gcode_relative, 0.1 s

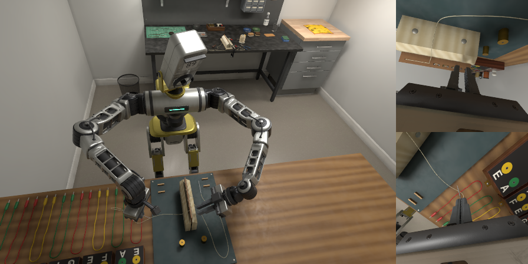R 536 -199 963, 0 -1 -100, 88 -47 0, 1. L 559 33 965, -2 -82 -57, 100 -4 3, 14. Base. Camera 915 -106 1808, -67 19 -72, 20 98 7

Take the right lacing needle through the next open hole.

T1 G91 G1 X5.1 Y26.8 Z0.2 A-0.2 B0.2 C7.2 S0.0
T2 G91 G1 X-0.2 Y-4.4 Z-1.9 A0.3 B0.4 C0.1 S13.8
